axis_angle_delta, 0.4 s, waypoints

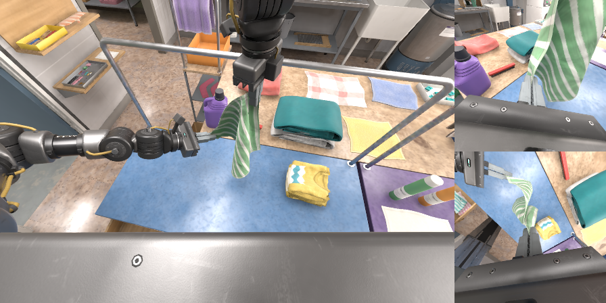R 448 -67 1337, 4 -8 -100, 82 -56 8, 2. L 493 55 1129, 42 -82 -39, -91 -40 -14, 2. Base. Head 0 58. Camera 119 0 1625, 53 0 -85, 0 -100 0

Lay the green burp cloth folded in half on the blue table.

right position: -0.3 -0.1 -0.8; rotation: 0.30 0.03 0.95 3.4; gripper: 0.3
left position: -0.4 2.7 0.8; rotation: 0.75 0.00 -0.66 11.7; gripper: 0.3
base: 0.0 0.0 -0.1
head: 0.1 0.0
